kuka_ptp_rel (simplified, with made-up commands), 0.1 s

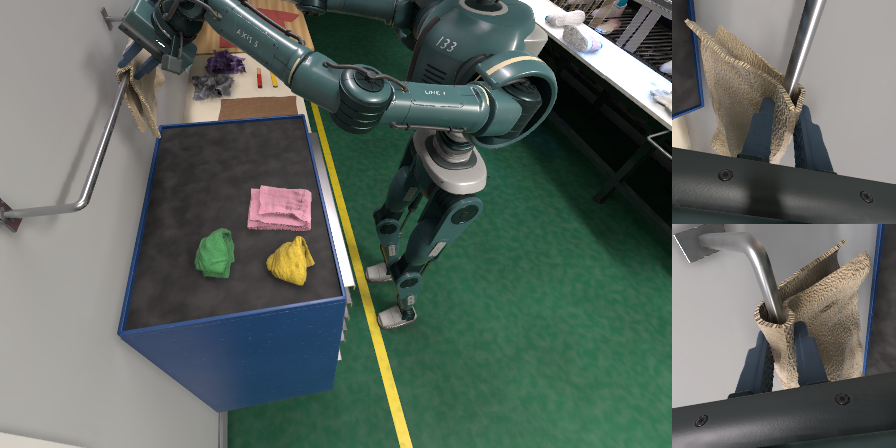R joints 92 18 -60 53 -123 64 116, 754 -139 1294, 77 20 -61, -62 0 -79, 19. L joints 100 9 -76 48 65 -60 -53, 745 43 1301, 76 -22 -61, 62 1 78, 18. Torso joints 502. Base. Camera 494 732 1639, -15 -60 -79, -98 18 4

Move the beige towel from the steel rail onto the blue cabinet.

R: PTP_REL {A1 0.03, A2 0.11, A3 0.02, A4 0.26, A5 -0.01, A6 0.16, A7 0.13}
R: GRIP(17.3)
L: PTP_REL {A1 -0.01, A2 0.31, A3 -0.04, A4 0.61, A5 -0.15, A6 -0.04, A7 0.31}
L: GRIP(15.3)
